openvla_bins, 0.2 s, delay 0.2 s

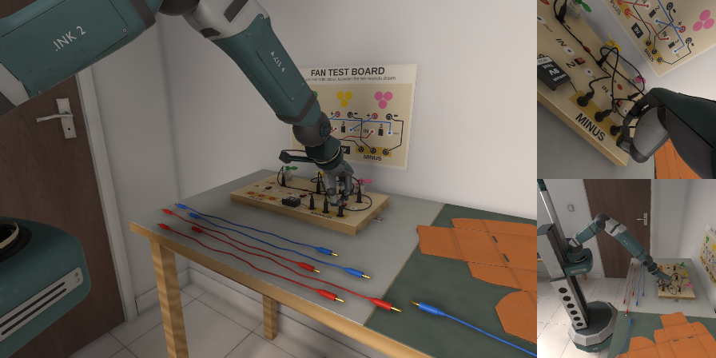R 178 66 794, 15 96 22, 64 -26 72, 0, tips 17 37 106, 19 54 109, 7 45 63. Base. Camera 364, -3 -95 -31

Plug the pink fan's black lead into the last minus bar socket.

128 131 129 128 128 128 0 128 128 128 128 128 128 128 128 128 128 128 128
